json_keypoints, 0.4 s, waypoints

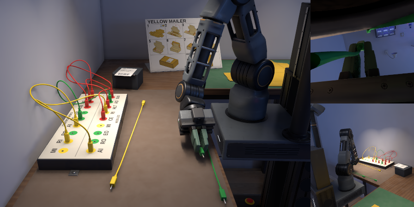R 274 323 41, -12 88 -46, -99 -13 1, 11. Base. Camera 373 971 442, 4 -92 -40, -100 -4 0
{"arm": {"points": [288.4, 217.0, 95.9, 288.9, 324.7, 40.8, 258.4, 320.7, 41.2]}, "base": [0.0, 0.0, 0.000]}

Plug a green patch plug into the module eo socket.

{"arm": {"points": [341.2, 217.0, 193.3, 320.1, 308.0, 117.2, 300.7, 301.3, 117.4]}}
